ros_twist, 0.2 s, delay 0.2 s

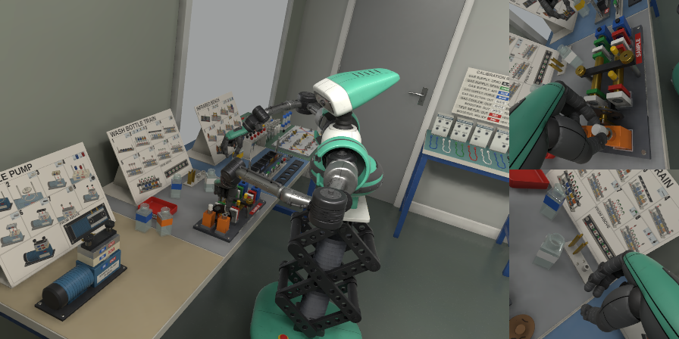R 474 -166 141, 0 0 -100, 96 27 0, 16, tips 15 31 125, 24 62 125, 6 62 125, -10 40 66, -21 39 59. L 405 252 126, 1 0 -100, -25 97 0, 4, tips 16 -33 123, 16 -59 125, 7 -45 63, -10 -43 55, -22 -42 51. Base. Camera 256 1543 882, 5 -91 -42, -98 -14 17

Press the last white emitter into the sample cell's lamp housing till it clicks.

right_twist: {linear: {x: 0.034, y: -0.113, z: -0.013}, angular: {x: 0.00, y: 0.00, z: 0.00}}
right_gripper: {position: 0.016}
right_thumb: {thumb_x: 0.000, thumb_y: 0.000, thumb_z: 0.000}
right_index: {index_x: 0.000, index_y: 0.000, index_z: 0.000}
right_middle: {middle_x: 0.000, middle_y: 0.000, middle_z: 0.000}
right_ring: {ring_x: 0.000, ring_y: 0.000, ring_z: 0.000}
right_little: {little_x: 0.000, little_y: 0.000, little_z: 0.000}
left_twist: {linear: {x: 0.000, y: 0.000, z: 0.000}, angular: {x: 0.00, y: 0.00, z: 0.00}}
left_gripper: {position: 0.000}
left_thumb: {thumb_x: 0.000, thumb_y: 0.000, thumb_z: 0.000}
left_index: {index_x: 0.000, index_y: 0.000, index_z: 0.000}
left_middle: {middle_x: 0.000, middle_y: 0.000, middle_z: 0.000}
left_ring: {ring_x: 0.000, ring_y: 0.000, ring_z: 0.000}
left_little: {little_x: 0.000, little_y: 0.000, little_z: 0.000}
cmd_vel: {linear: {x: 0.000, y: 0.000}, angular: {z: 0.00}}
